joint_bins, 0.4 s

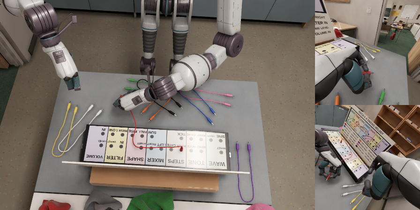R joints 50 80 -43 126 70 -58 20, 553 -336 294, 0 0 -100, 90 43 0, 12, tips 24 35 133, 26 81 135, 8 54 93. L joints 30 15 -43 100 56 -63 11, 493 -185 49, -42 -45 -79, -72 69 -2, 0, tips 24 -42 133, 27 -68 136, 9 -55 82. Torso joints 553. Base. Camera 1060 -17 1194, -43 0 -90, -6 100 3

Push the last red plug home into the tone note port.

128 128 128 128 128 128 128 27 128 128 128 128 128 128 128 128 128 131 130 128 125 136 126 121 0 128 128 128 129 129 128 128 128 128 128 128 128 128
